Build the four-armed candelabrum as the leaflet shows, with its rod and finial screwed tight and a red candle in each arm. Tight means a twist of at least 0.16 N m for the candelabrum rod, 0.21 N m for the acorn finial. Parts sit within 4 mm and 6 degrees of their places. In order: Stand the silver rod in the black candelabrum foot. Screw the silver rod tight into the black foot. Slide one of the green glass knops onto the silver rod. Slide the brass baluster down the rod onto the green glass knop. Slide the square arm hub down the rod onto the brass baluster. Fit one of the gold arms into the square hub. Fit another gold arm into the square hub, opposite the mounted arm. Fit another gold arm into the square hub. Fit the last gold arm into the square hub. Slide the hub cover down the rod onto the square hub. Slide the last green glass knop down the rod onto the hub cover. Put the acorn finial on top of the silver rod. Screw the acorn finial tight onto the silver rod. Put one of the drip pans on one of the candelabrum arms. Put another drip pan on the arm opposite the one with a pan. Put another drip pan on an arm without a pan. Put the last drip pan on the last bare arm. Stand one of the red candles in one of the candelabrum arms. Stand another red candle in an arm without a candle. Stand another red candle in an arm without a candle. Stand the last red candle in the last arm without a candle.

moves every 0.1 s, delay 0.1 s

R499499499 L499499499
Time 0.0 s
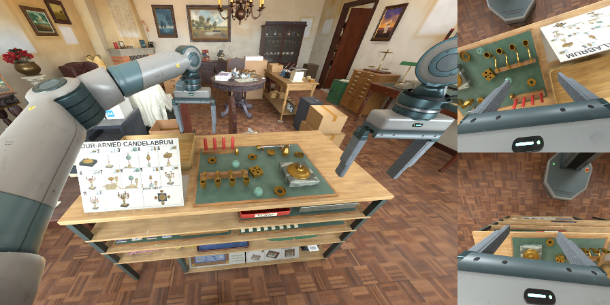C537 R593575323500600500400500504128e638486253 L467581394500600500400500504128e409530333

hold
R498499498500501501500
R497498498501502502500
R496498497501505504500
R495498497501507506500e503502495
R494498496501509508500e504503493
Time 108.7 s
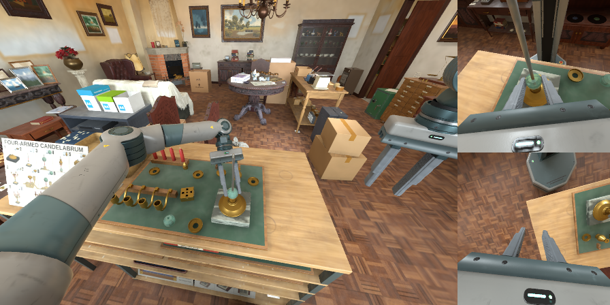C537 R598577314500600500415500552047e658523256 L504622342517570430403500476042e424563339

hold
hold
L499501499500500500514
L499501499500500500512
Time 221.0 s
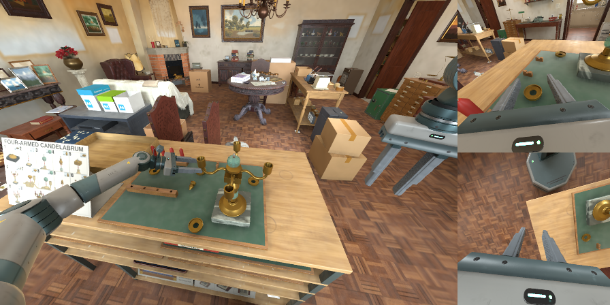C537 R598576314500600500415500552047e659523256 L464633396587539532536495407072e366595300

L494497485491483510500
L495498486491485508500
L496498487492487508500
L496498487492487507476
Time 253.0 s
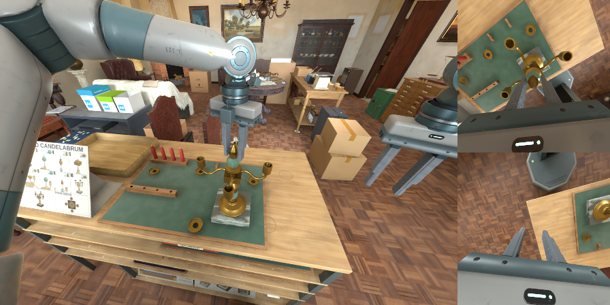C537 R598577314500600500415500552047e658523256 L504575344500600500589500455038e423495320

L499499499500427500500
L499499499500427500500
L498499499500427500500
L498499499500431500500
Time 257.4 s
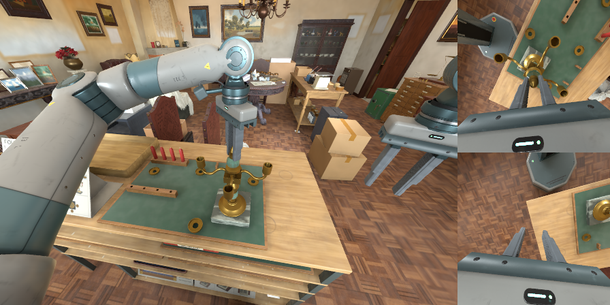C537 R598577314500600500415500552047e658523256 L504575344500600500458500591025e421528336

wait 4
L499500498500500500515
L499500498500500500513
hold
hold
hold
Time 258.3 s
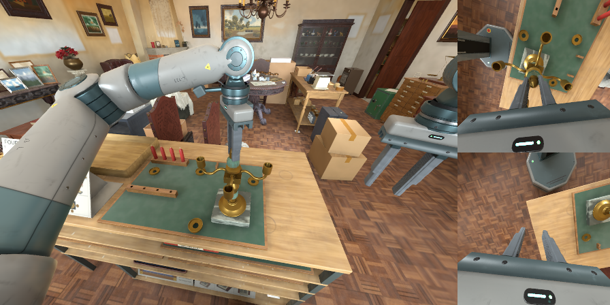C537 R598577314500600500415500552047e658523256 L504575344500600500471500596025e422529336

hold
hold
hold
L498499499500488500500
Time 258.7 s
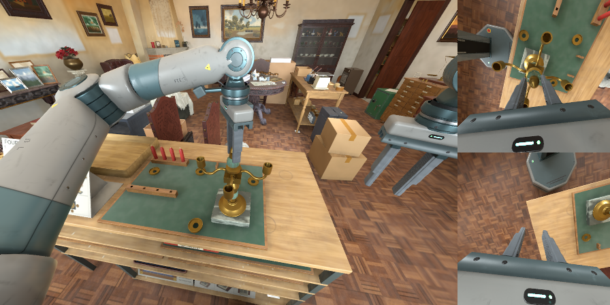C537 R598577314500600500415500552047e658523256 L504576343500600500471500596038e422529336

L498499499500466500500
L499499499500445500500
L499499499500432500500e497484495
L499499499501428499500
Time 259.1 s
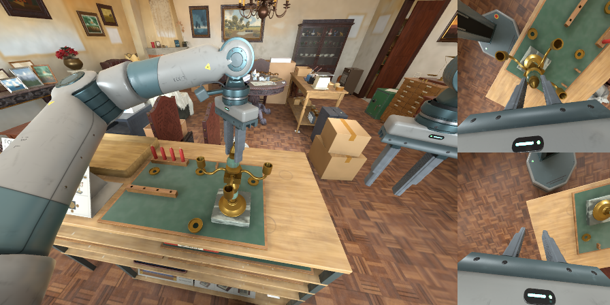C537 R598577314500600500415500552047e658523256 L504576343500600500436500577038e421528335

L499499499501427499500
L499499499500427499500e497482493
L498498499499427499500
L498498500499427500500
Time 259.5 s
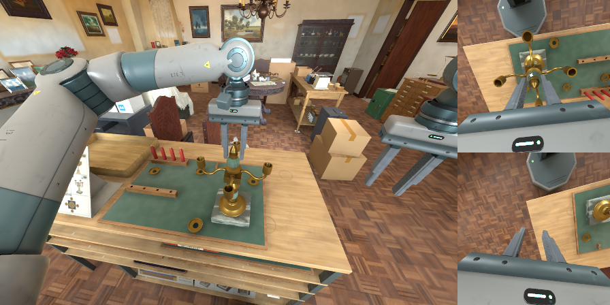C537 R598577314500600500415500552047e658523256 L504576344500600501400500504038e420521333

L499498499500427500500
L499499499500427500500e501479492
L499499498500427499500
L499499499500427499500
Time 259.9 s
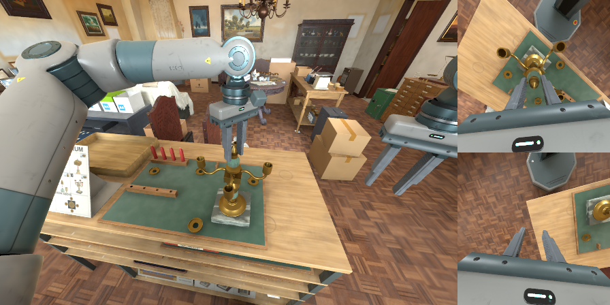C537 R598576314500600500415500552047e658523256 L504576344499600500430500429038e420515331

L498499499500427499500e501478490
L499499499500427500500
L499499499500427500500
L499499499500428500500e505477488
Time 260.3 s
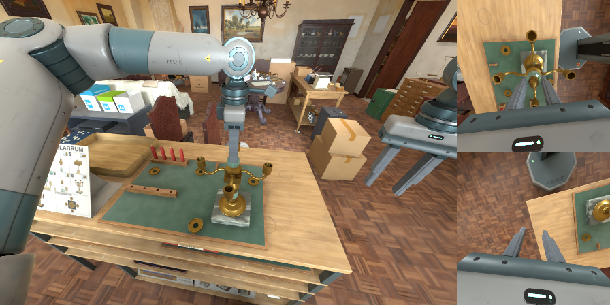C537 R598577314500600500415500552047e658523256 L504576344500600500506500400038e420507327

L499499499500428499500
L499499499500427499500
L499499498500427500500e508475485
L499499498500427500500
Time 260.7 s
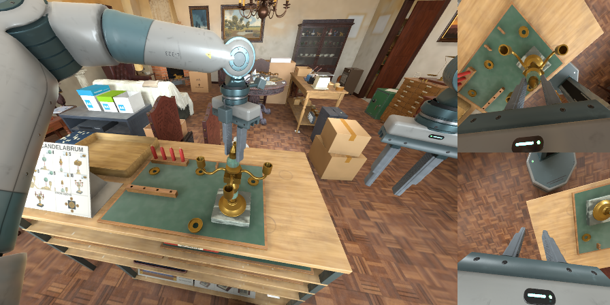C537 R598577314500600500415500552047e658523256 L504576344500600500571500429038e421499323

L499499499500427500500
L499499499500427500500e512473482
L498499499500427500500
L498498499500427500500
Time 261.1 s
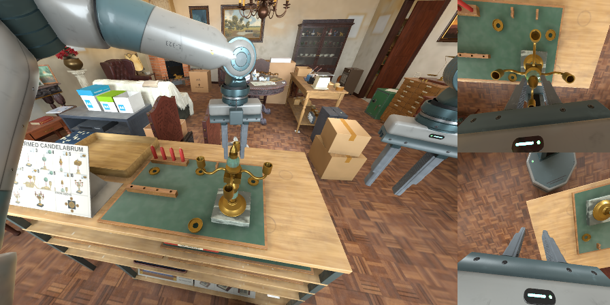C537 R598576314500600500415500552047e658523256 L504576344500600500599500516038e424490317

L499498499500427500500
L499499499500438500500
L499499499501457500500
L498499499501477500500
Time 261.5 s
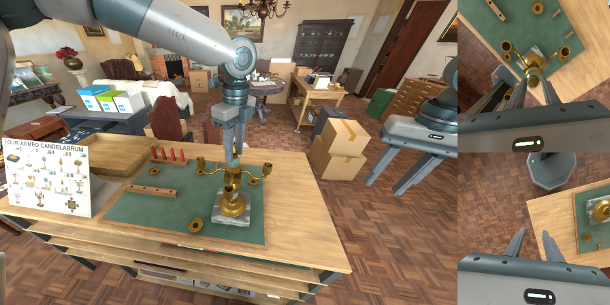C537 R598577314500600500415500552047e658523256 L504576344500600500559500581038e429481311

L498499499500490500500
hold
hold
L499499499500500500462
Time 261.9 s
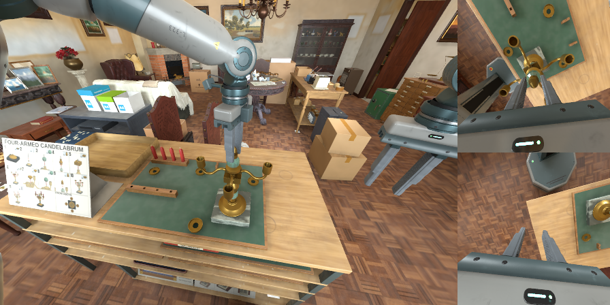C537 R597577314500600500415500552047e658523256 L504576344500600500547500588038e431479309

hold
hold
hold
L499499499500512500500
L499499499500533500500
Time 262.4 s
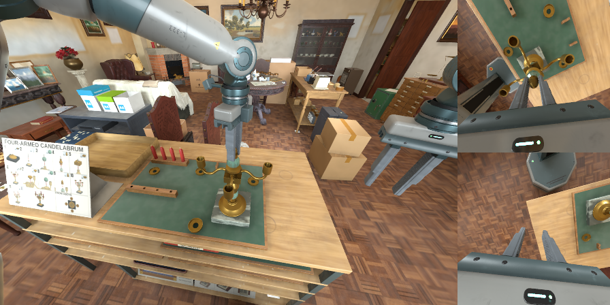C537 R598577314500600500415500552047e658523256 L504576344500600500547500588025e431479309

L499499499500552500500e488520517
L499499499500563500500
L499499499500567499500
L499499499500568499500
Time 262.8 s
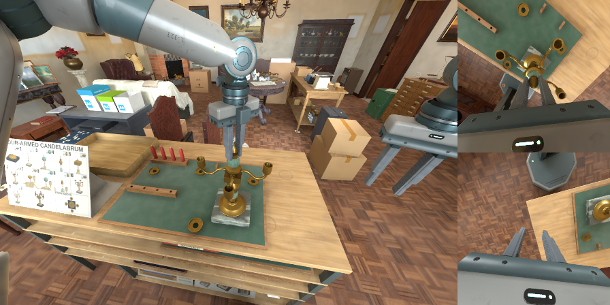C537 R598576314500600500415500552047e658523256 L504576344499600500587500549025e428484313

L499499499500568499500
L499499499500568499500e490526518
L500499499500568500500
L500499499500568500500
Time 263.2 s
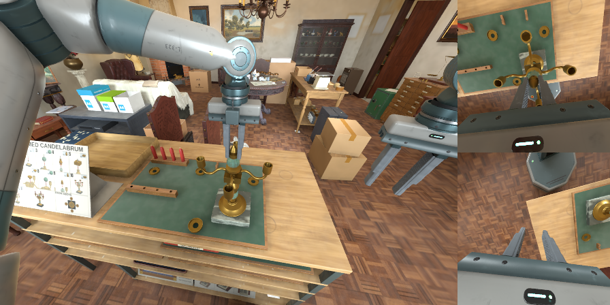C537 R598576314500600500415500552047e658523256 L504576344500600500596500473025e423493319

L500499499500568500500
L499499499500568499500
L499499499500568499500e496525514
L500499499500568500500
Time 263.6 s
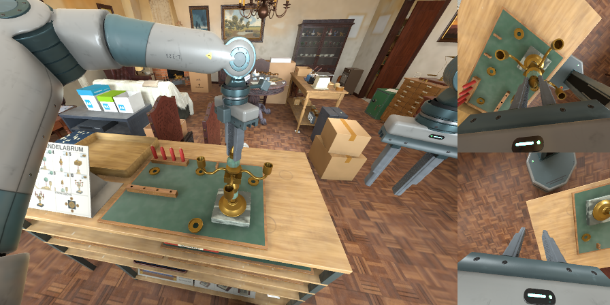C537 R598577314500600500415500552047e658523256 L504576344500600500550500413025e421501324

L500500498500568500500
L500500498500568500500
L500500498500568500500e499524511
L500500498500568500500
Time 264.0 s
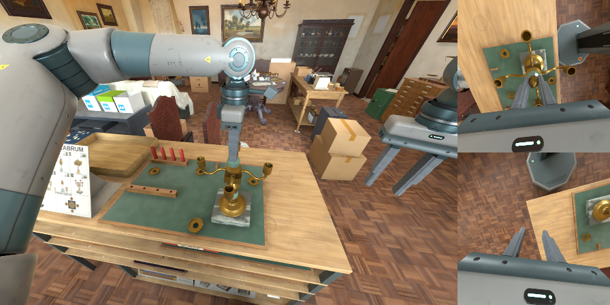C537 R598577314500600500415500552047e658523256 L504576344500600500474500403025e420509328

L499500498500569500500e500521509
L499500498500569500500
L499500498500569500500
L500500498500569500500e502520508
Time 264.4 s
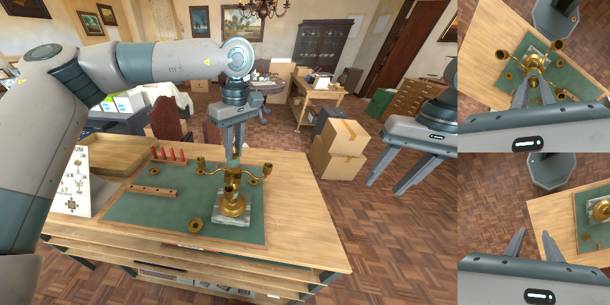C537 R598577314500600500415500552047e658523256 L504576344500600500414500449025e420516331

L499500498500557500500
L499500498500537500500
hold
hold
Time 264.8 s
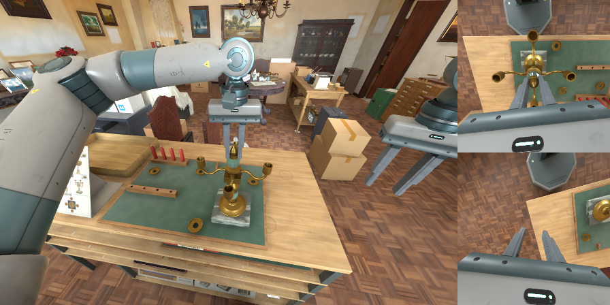C537 R598577314500600500415500552047e658523256 L504576344500600500400500504026e420521333

hold
hold
L500500499500508500500
L500500499500513500500
L500500499500518500500
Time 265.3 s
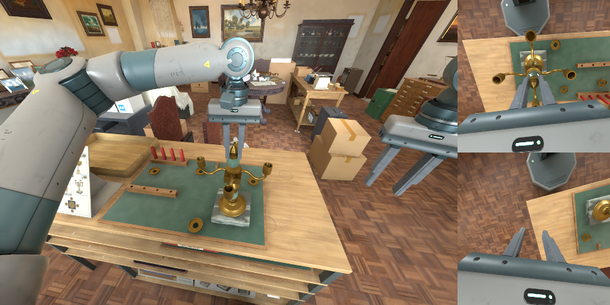C537 R598577314500600500415500552047e658523256 L504576344500600500400500506026e420521333

L500500499500518499500
L500500499500514499500
hold
hold
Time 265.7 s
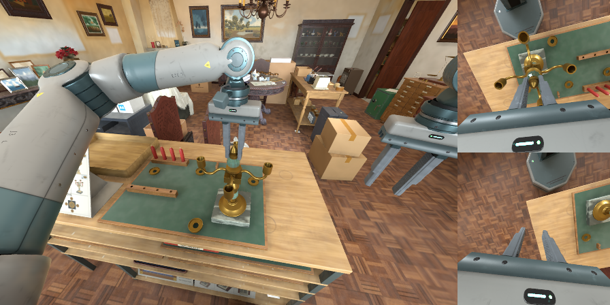C537 R598577314500600500415500552047e658523256 L504576344500600500403500525027e421523334

hold
hold
L500499498500501500515
L500499498500501500513
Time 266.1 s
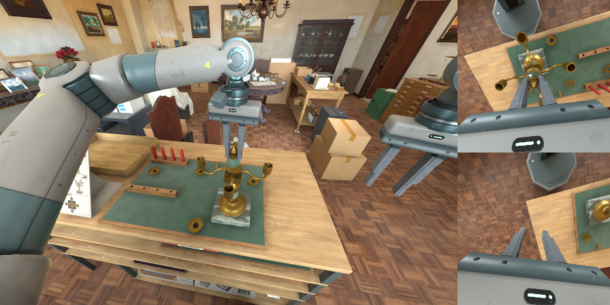C537 R598577314500600500415500552047e658523256 L504576344500600500404500527027e421523334

hold
L498499499
L498499499
hold
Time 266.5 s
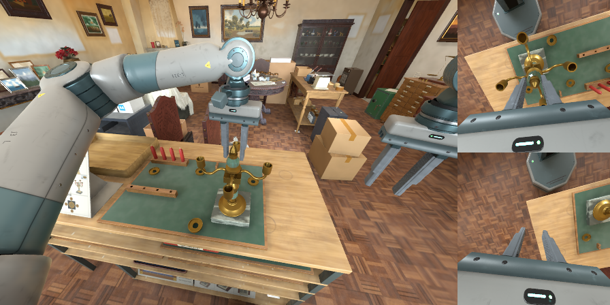C537 R598577314500600500415500552047e658523256 L504576343500600500404500528040e421523334

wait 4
L498499499
hold
hold
L498499499
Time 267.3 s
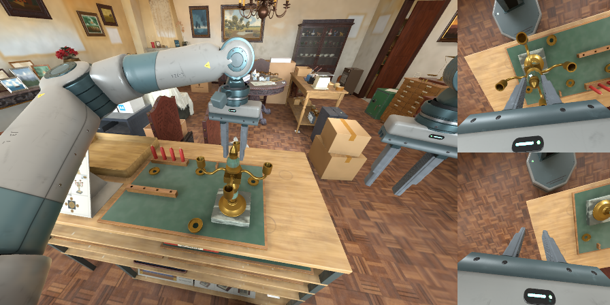C537 R598577314500600500415500552047e658523256 L504576344500600500404500528040e420523334

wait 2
L498490499
L498479498
L496468495500501500500
L493465488500503500500e496473489
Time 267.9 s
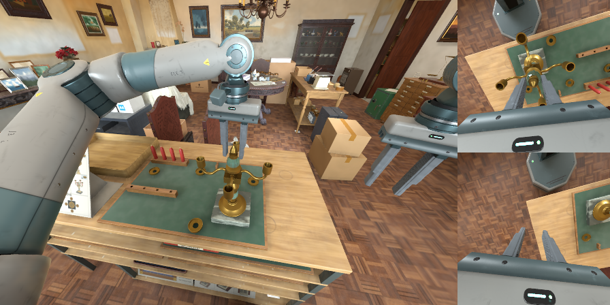C537 R598577314500600500415500552047e658523256 L503573344500600500404500528040e420522333

L483478473500507500500e483472485
L473496458500511500500e470481485
L466511447500514500500
L463518445500516500537
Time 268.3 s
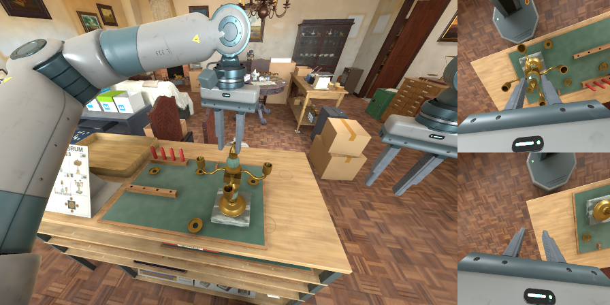C537 R597577314500600500415500552047e658523256 L499566337500600500406500534040e416513329

L464524450500516500500
L467530457499516500500
L470539469499516500500e472527500
L473547480499516500500e475534502
